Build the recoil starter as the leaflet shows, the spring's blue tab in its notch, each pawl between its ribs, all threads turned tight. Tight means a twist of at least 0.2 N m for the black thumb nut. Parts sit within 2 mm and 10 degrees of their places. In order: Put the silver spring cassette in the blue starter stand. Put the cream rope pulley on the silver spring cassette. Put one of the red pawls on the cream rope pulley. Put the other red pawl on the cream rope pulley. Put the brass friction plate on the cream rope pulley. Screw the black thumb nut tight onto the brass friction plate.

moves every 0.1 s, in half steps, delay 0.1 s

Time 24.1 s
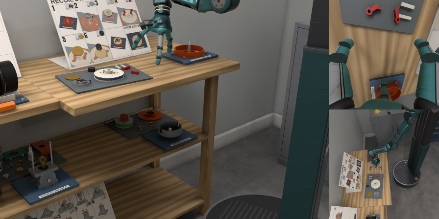C523 R493617676480597513480483596148t500416653i573542653m427542653e556560649

hold
B500500502
B500500507
B500500515
B500500523
R499500499 B500500530
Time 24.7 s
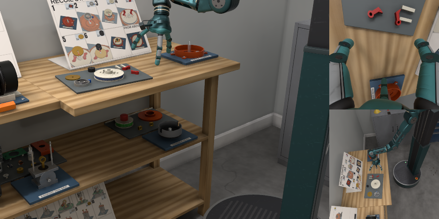C523 R492617674479597512478483596148t500416653i573542653m427542653e556560648

B500500536
B500500543
B500500550
R500500497 B500500556
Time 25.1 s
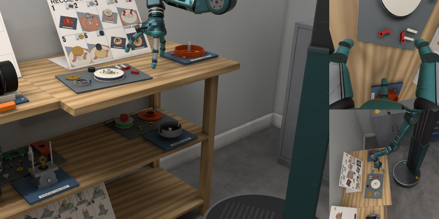C523 R487617661478597510468483593148t500416653i573542653m427542653e553560642

B500500561
B500500566
B500500571
B500500575
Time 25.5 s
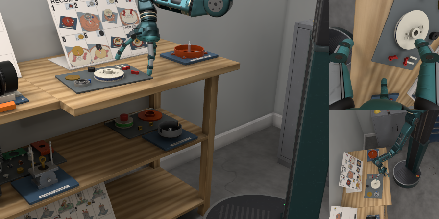C523 R481617639477597506453483586148t500416653i573542653m427542653e549560632

B500500579
B500500582
B500500584
B500500586
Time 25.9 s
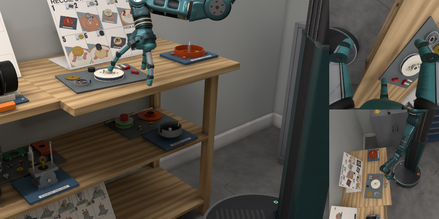C523 R479617609476597501434483574148t500416653i573542653m427542653e547560617

B500500588
B500500589
B500500588
B500500587
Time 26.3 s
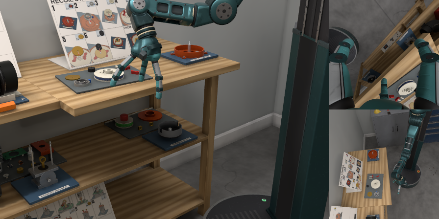C523 R485617576477597495418483555148t500416653i573542653m427542653e548560601

B500500586
B500500585
B500500582
B500500578
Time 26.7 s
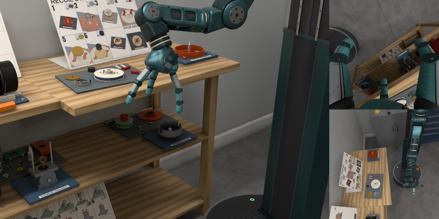C523 R498617546479597489407483533148t500416653i573542653m427542653e554560586

B500500574
B500500570
B500500566
B500500560
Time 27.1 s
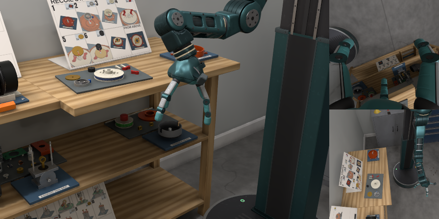C523 R516617523482597485402483512148t500416653i573542653m427542653e561560574

B500500554
B500500548
B500500541
R499500501 B500500534
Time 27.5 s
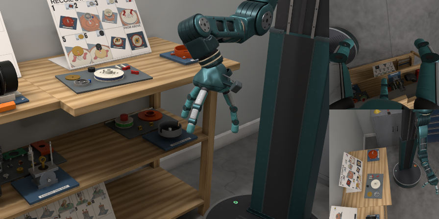C523 R534617507484597482402483494148t500416653i573542653m427542653e570560566

B500500528
B500500521
B500500513
R499500501
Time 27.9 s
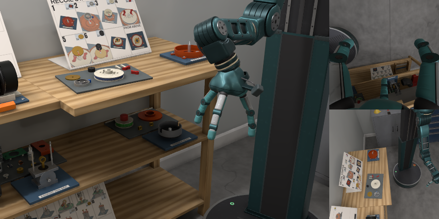C523 R542617502486597481402483487148t500416653i573542653m427542653e573560563

B501500497
B503500487
B506500476
R497500500 B509500465
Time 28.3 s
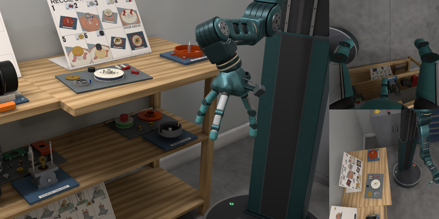C523 R541617502486597481402483488148t500416653i573542653m427542653e572560563

B512500455
B514499447
R497500500 B516499439
B518499433
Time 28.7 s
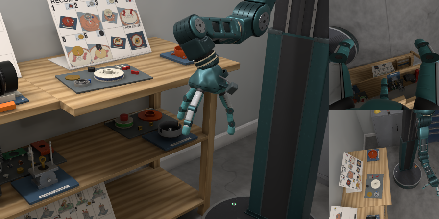C523 R525617508484597483401483499148t500416653i573542653m427542653e564560565

R499500501 B519499427
B520499422
B521498419
R499500501 B522498417
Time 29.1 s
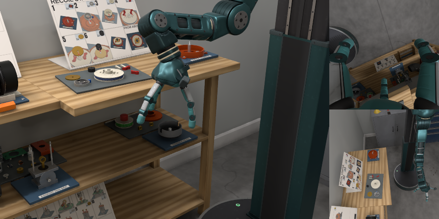C523 R500617522480597486403483520148t500416653i573542653m427542653e549560569

B523498416
B522498417
B522498419
B520498423
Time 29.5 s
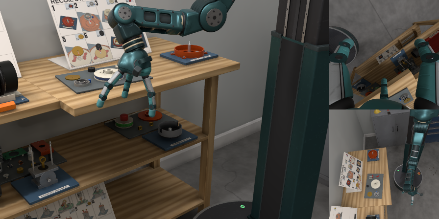C523 R474617545478597492411483543148t500416653i573542653m427542653e534560578

B519499427
B518499433
B516499440
B514499447
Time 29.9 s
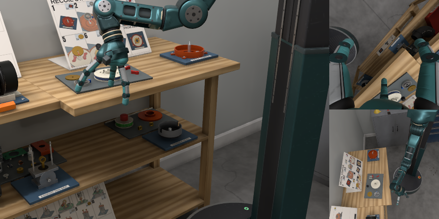C523 R457617569477597496422483561148t500416653i573542653m427542653e523560589

B512499456
R501498499 B509499465
B506499476
B504500486
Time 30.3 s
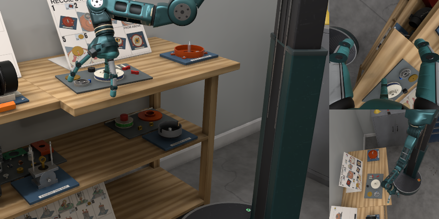C523 R449617586476597500431483571148t500416653i573542653m427542653e517560597

R503498497
R501500496
hold
hold
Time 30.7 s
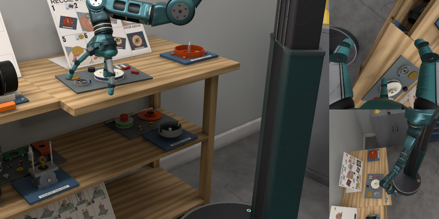C523 R448617589476597500433483572148t500416653i573542653m427542653e516560599

hold
R494490500501498501500t500502500i499499500m501499500
R489482500501492504500t500507500i494497500m506497500
R469484500506474508500t500512500i490494500m510494500
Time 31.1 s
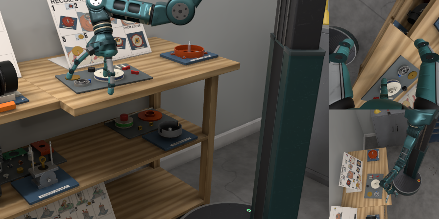C523 R448616589475597501432482571148t500417653i572542653m428542653e516560598

R451492505510454513500t500511500i490494500m510494500
R435494512517438514500t500509500i491495500m509495500
R434492519523428514500t500506500i491495500m509495500
R444486526528422508500t500504500i491495500m509495500
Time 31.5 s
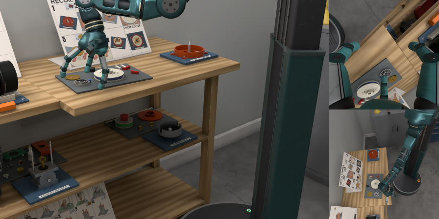C523 R437614591467594499414471542122t500430653i560535653m440535653e508555598

R459480530531420505500t500505500i491495500m509495500
R478472534533422504500t500506500i491495500m509495500
R493468538534422503500t500508500i490495500m510495500
R505464541535422501500t500508500i490494500m510494500
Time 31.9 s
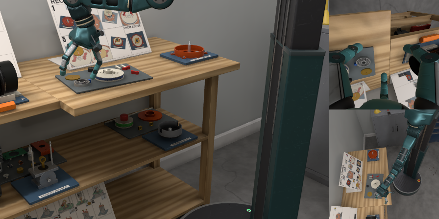C523 R429609597464593500408464482102t500437653i550529653m450529653e500547596

R516462544537424500500t500508500i490494500m510494500
R524458544538424498500t500508500i490494500m510494500
R529454545537424497500t500508500i496497500m504497500
R529454545535426495500t500508500i496498500m504498500
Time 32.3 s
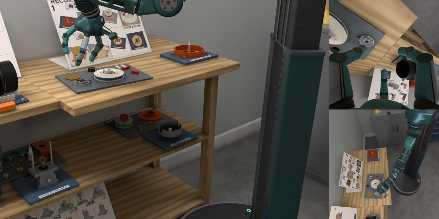C523 R433601607463593503434477429077t500447653i538522653m462522653e506553595

R524458546532432495500t500511500
R514466542527442496500t500505499i491495498m509495498
R507472538521454496500t500501500i499499500m501499500
R500480534514466497500t500501500i499500500m501500500
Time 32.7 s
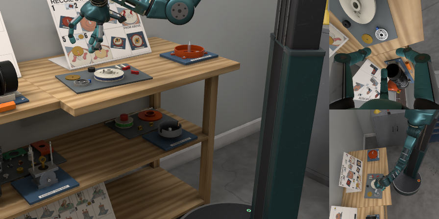C523 R437593616464593506473496404063t500456652i533519652m467519652e515559596

R496486527510478499500t500503500i503502500m497502500
R497494514i502501500m498501500
hold
R500500500
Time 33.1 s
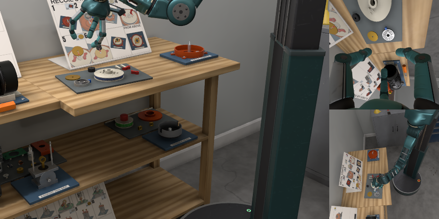C523 R437590620464593507486502401065t500458652i535520652m465520652e516560598

hold
hold
R500508500e500508500
R500524500e500524500
R500542500e500540500
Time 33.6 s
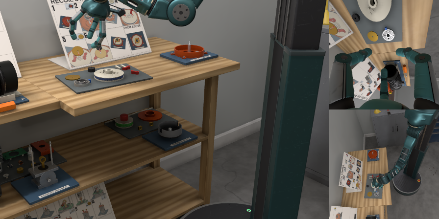C523 R437591620464593507486502401065t500459652i535520652m465520652e516561598

R500552500e503546500
R500554500e503546500
R500548500e503544500
R500542500e500542500
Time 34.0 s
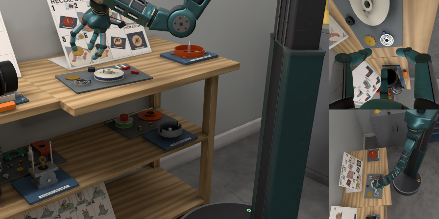C523 R436602620464593507486502401065t500459652i535520652m465520652e517569598

R500538500e500542500
R500540500e500542500
R500536500e497542500
R500524500e497534500
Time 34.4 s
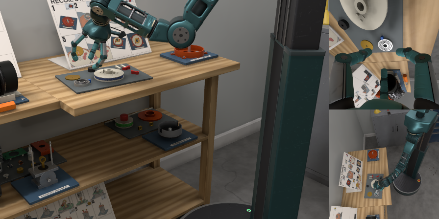C523 R437611620464593507486502401065t500459652i535520652m465520652e517578598

hold
hold
hold
hold
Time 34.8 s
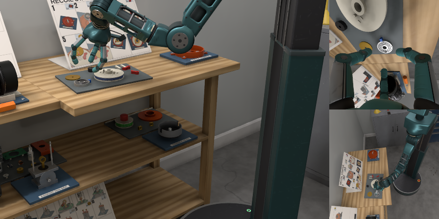C523 R436612620464593507486502401065t500459652i535520652m465520652e516583598

hold
R492512500499500493500
R484522502497500486500
R476528504496500476500
R473534504494500469500
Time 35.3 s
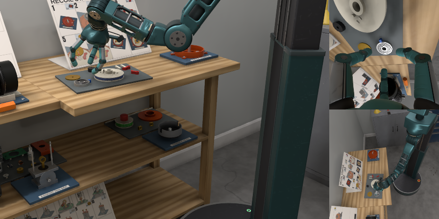C523 R435615621469595506486502401065t500459652i535520652m465520652e513581598

R475538503494500466500
R479542504494498466500
R486542503496500473500
R493540501496500482500
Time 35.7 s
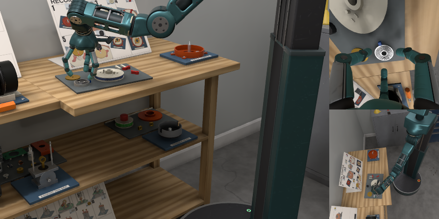C523 R431623621492600502487501401065t500459652i535520652m465520652e499569600

R500532500
R503522500
R501512499
hold
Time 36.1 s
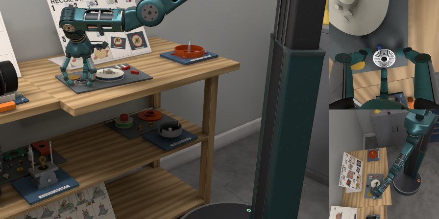C523 R430629622500600500487500401065t500459652i535520652m465520652e493562601

hold
R500502500
Rt500502500i498499500m502499500
Rt500508500i493496500m507496500
Rt500502500i499499500m501499500
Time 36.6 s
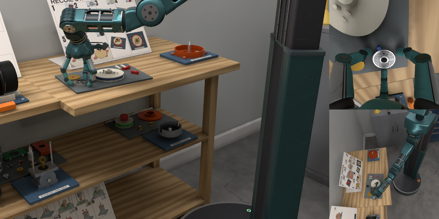C523 R430630621500600500487500401064t500460652i535520652m465520652e493562600

Rt500505499i492496499m507496499
Rt500510497i486492496m513493496
Rt500514496i481489494m518490494
R500500500
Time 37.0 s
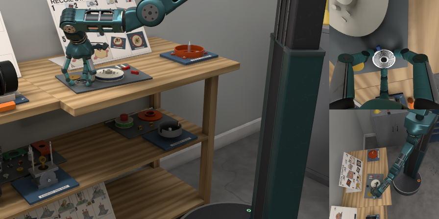C523 R430630621500600500487500401051t500466652i529517652m471517652e493562600

R500488500t500513497i485491495m515491495
R501472501
R510454510501500501500
R524444524501500504500t500513496
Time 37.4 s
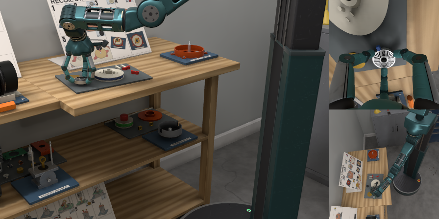C523 R430626622500600500487500401049t500466652i528516652m472516652e494563600

R544442543501500510500
R561446560503500514500
R576454571507500518500
R580462576510502518500
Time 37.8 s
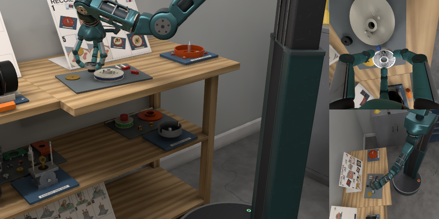C523 R440615631491600502487501401049t500466652i528516652m472516652e504573604

R583470579511502520500
R581474580513500518500
R583478581516500515500
R583480581516502513500
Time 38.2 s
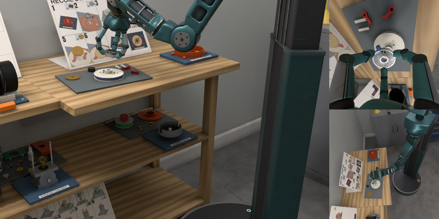C523 R457608648478597510486507401049t500466652i528516652m472516652e521584608

R583484581514502506500
R583486581513502501500
R581488580511502497500
R581490583508504494500
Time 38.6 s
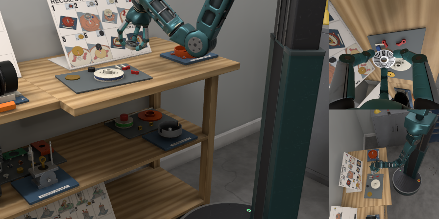C523 R474605665474595520484516403049t500466652i528516652m472516652e534589610

R581492583506504491500
R581494583503502489500m514490495
R581496583500502486500m514490495
R583498584494502483500i486491495m514490495
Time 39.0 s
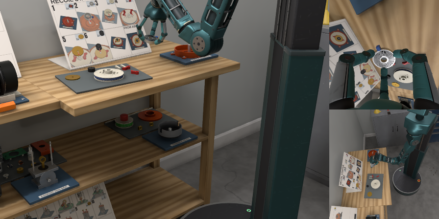C523 R494603685482596522484520403049t500466652i528516652m472516652e540590617

R581500583489502483500i486491495m514490495
R580502584486502483500i486491495m514490495
R580504584484500485500i486491495m514490494
R581508586483500486500i486491495m514490494
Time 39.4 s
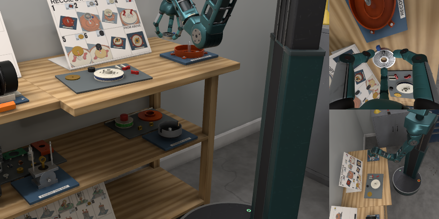C523 R509604700492599514485513402049t500466652i528516652m472516652e540587626

R578512580484500490500i486491495m514490494
R571514573487502493500i486491495m514490495
R560520559490502496500i486491495m514490495
R547522546493500496500i486491495m514490495
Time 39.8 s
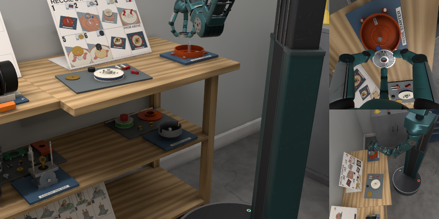C523 R525607716499600502485502401049t500466652i528516652m472516652e543581640

R530524529i486490495m514490494
R513524515500500500500i486490495m514490494
R504518504i486490495m514490494
Ri486490494m514490494
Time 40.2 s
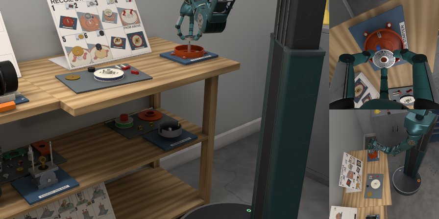C523 R531612721500600499485499401049t500466652i528516652m472516652e546578645

Ri486490494m514490494
Ri486490494m514490494
Ri486490495m514489495
R497500497500504500500i486490495m514489495
R496500496500508500500i486490495m514489495
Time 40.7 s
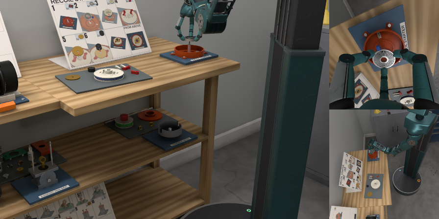C523 R531612721500600500484500401049t500466652i528516652m472516652e546579645

R496502496i486490495m514489494
R500506497500504500500i486490495m514489494
R501514499i486490495m514489494
R500518500i486490495m514489494
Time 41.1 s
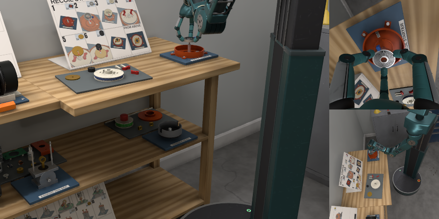C523 R530613720500600500481500402049t500466652i528516652m472516652e546579644

R500520500i486490495m514489494
R500520500i486490495m514489494
R501522499i486490495m513489494
R500524500i486490495m513489494
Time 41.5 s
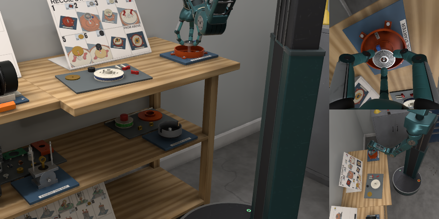C523 R530618720500600500481500402049t500466652i528516652m472516652e546579643

R500526500i486490495m513489494
R500528500i486490494m513489494
R500526500i486490494m513489494
R500522500i486490494m513489494
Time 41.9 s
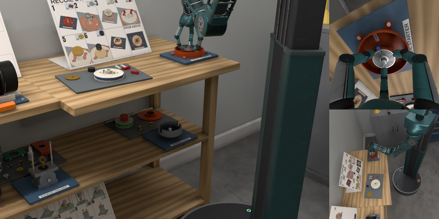C523 R530624721500600500481500402049t500466652i528516652m472516652e546580642

R500516500i486490494m513489494
R500510500i486490494m513489494
R501506499i487490494m513489494
Ri487490495m513488494
